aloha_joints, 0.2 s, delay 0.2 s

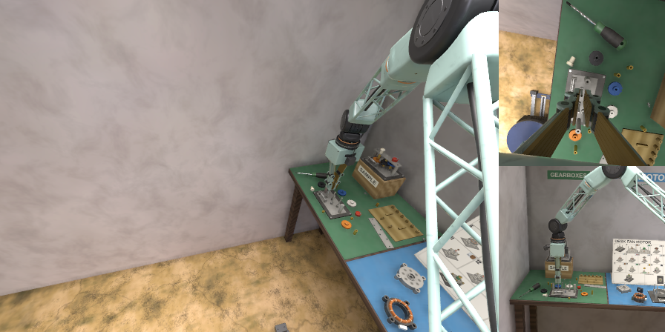R joints -19 48 91 0 41 -28, 843 272 922, 0 0 -100, 73 -69 0, 10. Torso joints 158. Camera 53 255 1598, 66 41 -63, 53 -85 0
[-0.324, 0.840, 1.584, -0.002, 0.717, -0.488, 0.06, 0.158]

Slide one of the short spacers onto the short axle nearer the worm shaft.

[-0.251, 0.803, 1.632, 0.003, 0.706, -0.559, 0.12, 0.158]
